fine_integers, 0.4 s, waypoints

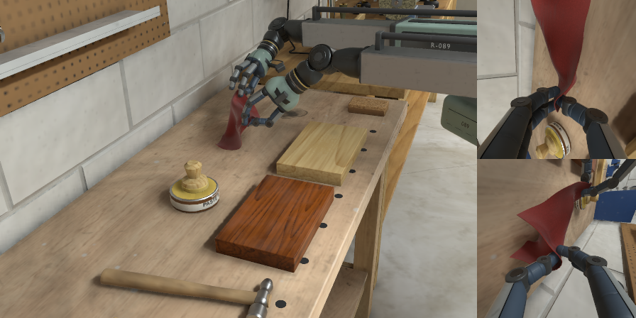R 534 -663 109, 72 43 -54, 39 39 84, 7, tips 0 -5 145, 12 7 147, -12 31 147. L 573 -487 103, 64 -41 -65, -55 35 -76, 0, tips 0 5 145, 12 -3 147, -12 -3 147. Camera 969 612 615, -28 -84 -47, -94 34 -5
53406,-66258,10924,10217,21377,10840,672,0,-471,14487,1152,745,14693,-1151,3077,14651,57328,-48745,10305,-12171,22261,-10188,0,0,548,14524,1151,-259,14717,-1152,-265,14714

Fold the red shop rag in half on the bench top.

49676,-66470,9165,9603,22038,11043,13,0,671,13891,1152,-474,14183,-1151,3088,14644,53662,-48869,8151,-12975,22474,-9315,0,0,-548,13999,1152,674,14204,-1151,752,14209
